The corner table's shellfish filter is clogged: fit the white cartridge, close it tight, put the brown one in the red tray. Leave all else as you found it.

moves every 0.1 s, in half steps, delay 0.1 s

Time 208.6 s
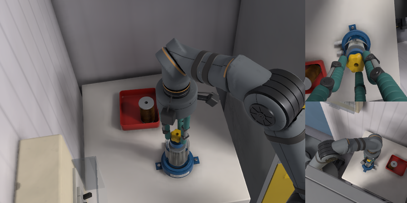C553 R502727395500600500553500415036e546642358

R500500500500610500500
R500500500500610500500
R500500500500610500500
R500500500500610500500
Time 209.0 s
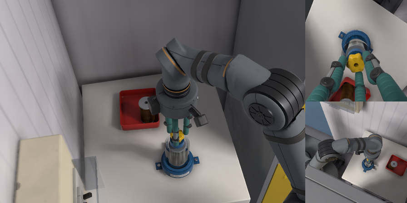C553 R502727395500600500474500403036e545641357

R500500500500610500500
R500500500500610500500
R500500500500610500500
R500500500500610500500
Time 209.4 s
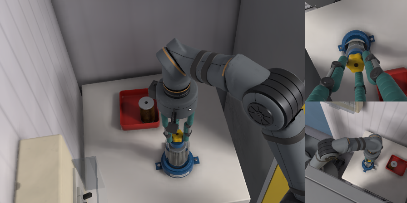C553 R502727395500600500411500454036e545641357

R500500500500608500500e502502501
R500500500500608500500
R500500500500610500500
R500500500500610500500
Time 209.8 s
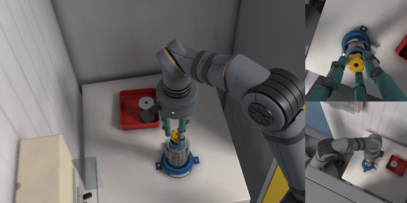C553 R502727395500600500406500533036e545641357

R500500500500610500500
R500500500500610500500
R500500500500610500500
R500500500500610500500
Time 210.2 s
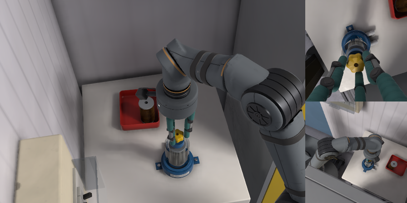C553 R502727395500600500460500592036e544640356

R500500500500610500500
R500500500500610500500
R500500500500610500500e499500502
R500500500500610500500
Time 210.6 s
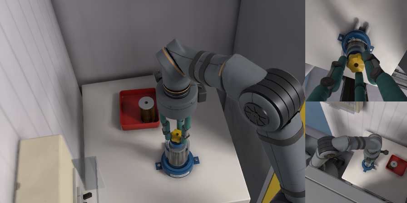C553 R502727395500600500540500592036e543639355

R500500500500586500500
R500500500500542500500
hold
hold
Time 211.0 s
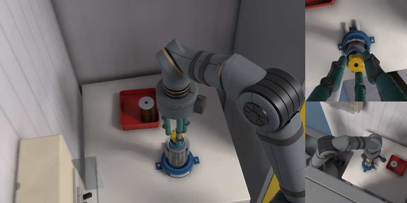C553 R502727395500600500579500561036e543639355

R500500500500500500510
hold
hold
hold
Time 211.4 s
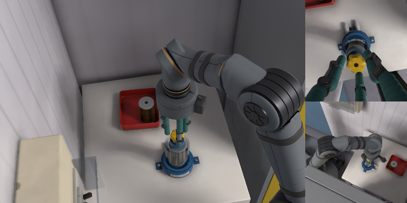C553 R502727395500600500579500561046e543639355

R500500500500492500500
R500500500500454500500
R500500500500412500500
R500500500500392500500
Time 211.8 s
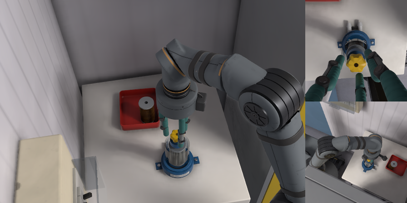C553 R502727395500600500563500578046e543639355

R500500500500390500500
R500500500500388500500
R500500500500388500500
R502500501500390500500
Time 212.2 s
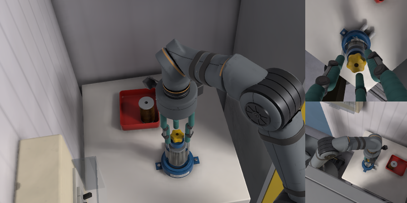C553 R501728395500600500484500599046e544639356

R499500502500390500500
R499500502500388500500
R500500500500388500500
R500500500500390500500
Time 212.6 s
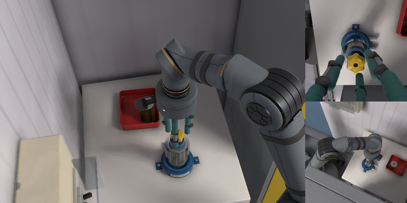C553 R501728395500600500416500555046e544640356

R500500500500390500500
R500500500498390499500
R500500500498390499500
R500500500500388500500
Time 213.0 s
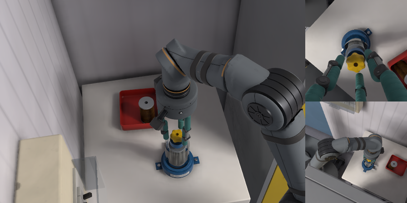C553 R502727395500600500403500475046e545640357

R500500500500388500500
R501500498500390500500
R500500500500390500500
R500500500498388499500
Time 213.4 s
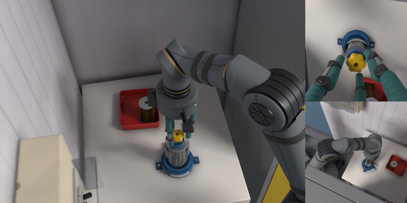C553 R502728395500600500453500412046e545641357

R500500500498388499500
R500500500500390500500
R500500500500390500500
R500500500500390500500
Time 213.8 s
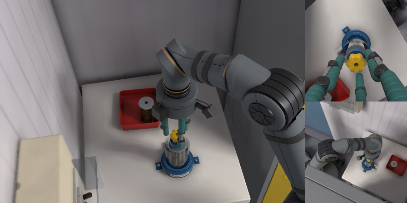C553 R502727395500600500534500406046e546641357

R500500500500390500500
R500500500500388500500
R500500500500396500460
R500500500500438500460
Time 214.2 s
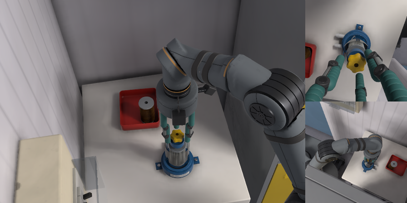C553 R502727395500600500592500462046e546641357

R500500500500484500460
R500500500500504500460
R500500500501514498463
R500500500501550498500
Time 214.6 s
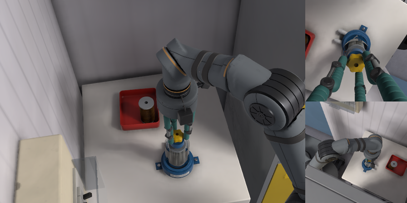C553 R502728395500600500597500476036e546642358

R500500500500590500500e504504501
R500500500500608500500
R500500500500608500500
R500500500500608500500
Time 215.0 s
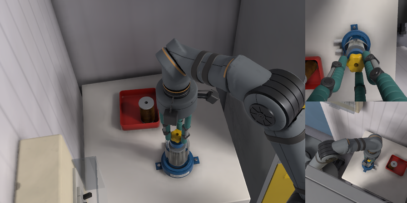C553 R502728395500600500562500422035e546642358

R500500500500610500500
R500500500500610500500
R500500500500610500500
R500500500500610500500
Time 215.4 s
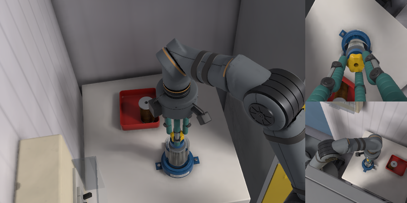C553 R502728395500600500485500401035e546641357

R500500500500610500500
R500500500500610500500
R500500500500610500500
R500500500500610500500
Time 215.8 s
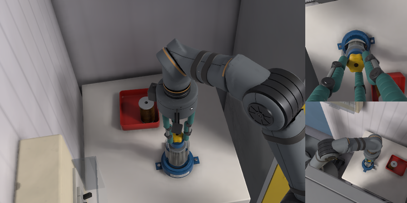C553 R502728395500600500418500443035e545641357

R500500500500610500500e502502501
R500500500500610500500
R500500500500610500500
R500500500500610500500
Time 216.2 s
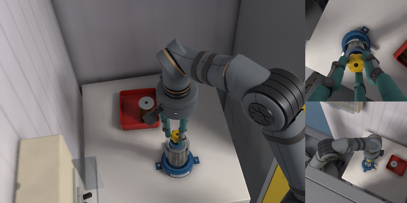C553 R502728395500600500402500522035e545641357

R500500500500610500500
R500500500500610500500
R500500500500610500500
R500500500500610500500
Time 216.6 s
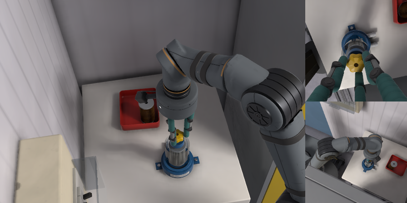C553 R502728395500600500450500587035e544640356

R500500500500610500500
R500500500500610500500
R500500500500610500500e501500503
R500500500500610500500
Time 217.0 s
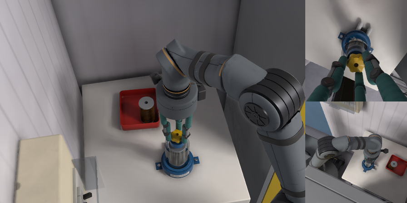C553 R502728395500600500530500595035e543639355

R500500500500602500500
R500500500500566500500
hold
hold
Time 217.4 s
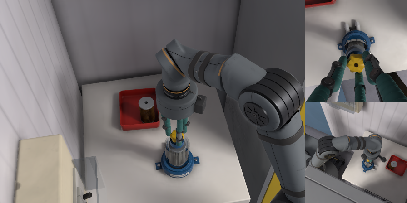C553 R502728395500600500578500562035e543639356

hold
R500500500500500500511
hold
hold
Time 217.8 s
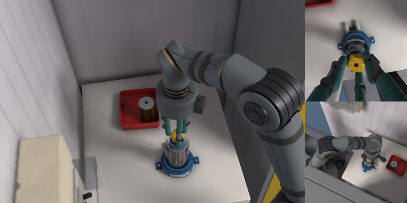C553 R502728395500600500579500562039e543639356

hold
R500500500500476500500
R500500500500434500500
R500500500500404500500
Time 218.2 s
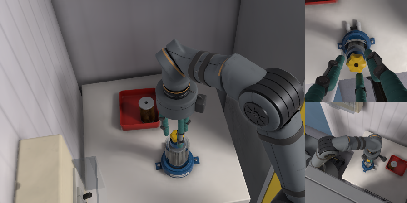C553 R501728395500600500569500572046e543639356

R500500500500396500500
R500500500500394500500
R500500500500394500500
R500500500500394500500
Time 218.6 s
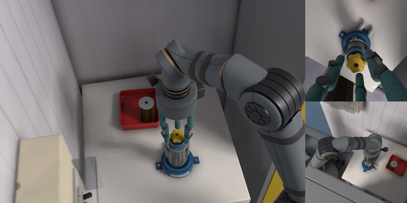C553 R502728395500600500499500600046e544639356

R500500500500394500500
R500500500500394500500
R500500500500394500500
R500500500500394500500
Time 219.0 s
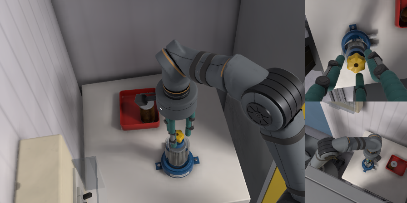C553 R502728395500600500428500569046e544640356

R500500500500394500500
R501500503498396499500
R499500502498396499500
R500500500500394500500
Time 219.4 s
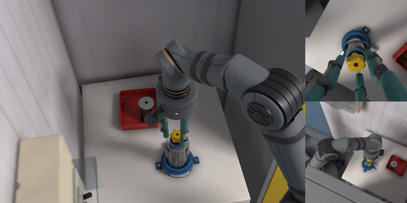C553 R502728395500600500400500497046e545640357

R501500498500394500500
R501500498500394500500
R500500500500394500500
R499500502498394499500
